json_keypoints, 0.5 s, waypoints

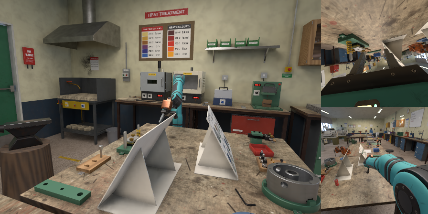R 750 278 133, 82 10 -57, -12 99 -1, 55. Base. Camera 1774 945 445, -81 -56 -17, -57 82 2
{"arm": {"points": [652.4, 266.8, 201.6, 755.0, 241.1, 133.6, 745.9, 315.4, 133.1]}, "base": [0.0, 0.0, 0.000]}

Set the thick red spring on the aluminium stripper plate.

{"arm": {"points": [523.9, 403.4, 188.9, 629.0, 408.1, 120.1, 599.2, 476.7, 120.0]}, "base": [0.0, 0.1, 0.000]}
